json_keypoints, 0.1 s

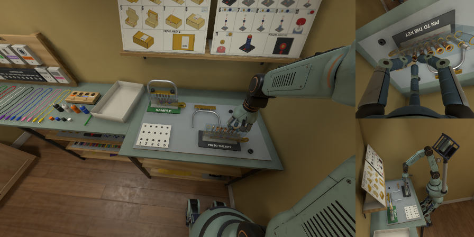R 391 -35 170, 1 -1 -100, 79 62 1, 15, tips 0 -15 146, 14 8 146, -13 7 146. Base. Camera 47 217 665, 60 6 -80, 10 -100 0
{"arm": {"points": [389.9, -34.3, 290.5, 377.6, -45.9, 170.4, 405.0, -24.3, 170.6], "thumb": [0.0, -15.1, 145.8], "index": [13.9, 7.8, 145.9], "middle": [-13.4, 7.4, 146.0]}, "base": [0.0, 0.0, 0.000]}

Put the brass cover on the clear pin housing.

{"arm": {"points": [389.9, -34.4, 294.0, 372.2, -50.2, 173.8, 410.4, -20.0, 174.1], "thumb": [0.0, -26.2, 146.8], "index": [22.4, 12.8, 146.9], "middle": [-22.4, 12.9, 146.9]}, "base": [0.0, 0.1, 0.000]}
